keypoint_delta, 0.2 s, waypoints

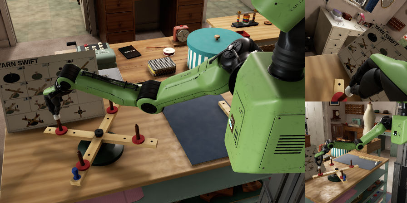R -366 779 966, -2 100 0, -77 -2 63, 0, tips 15 41 124, 24 50 125, 6 48 124, -10 41 61. Base. Camera 947, 0 60 80, 100 -1 0

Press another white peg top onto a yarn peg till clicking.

R498526501505500498504500498t501509497i499496498m500498499r500501498
